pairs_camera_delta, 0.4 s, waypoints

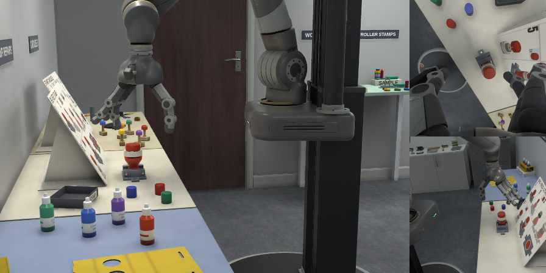R -165 -35 1432, -1 98 20, -96 -6 27, 123, tips 0 -76 176, 30 119 162, 0 70 178, -30 119 162. Camera 399, -1 -98 -20

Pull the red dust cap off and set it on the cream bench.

position x=-30 y=+6 z=+40 rotation rx=+0.4 ry=+23.4 rz=+5.4 grip=-27 thumb thumb_x=+0 thumb_y=+11 thumb_z=+0 index index_x=+0 index_y=+5 index_z=-5 middle middle_x=+0 middle_y=-19 middle_z=+0 ring ring_x=+0 ring_y=+5 ring_z=-5
